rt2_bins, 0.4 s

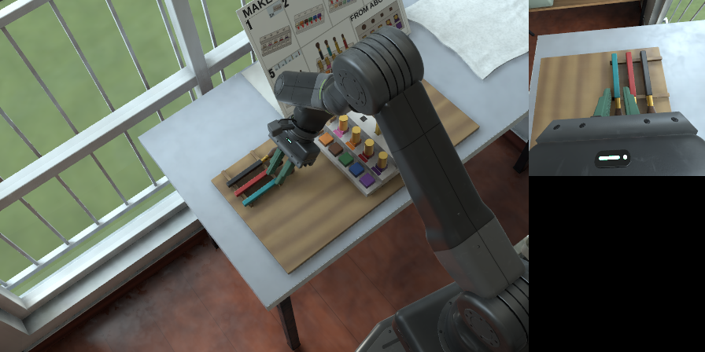R 570 190 52, -13 60 -79, 98 21 0, 22. Base. Camera -56 379 1251, 46 -12 -88, -42 -90 -10

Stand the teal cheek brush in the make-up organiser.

0 126 136 116 128 128 128 204 128 128 128
